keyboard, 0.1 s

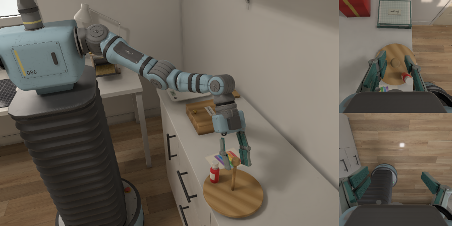R -577 515 362, 0 100 0, -97 0 -24, 120. L 164 549 548, 14 84 -53, -96 -1 -27, 46. Camera 701, -4 55 83, 100 6 0

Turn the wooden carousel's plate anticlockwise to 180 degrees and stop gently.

L> x24
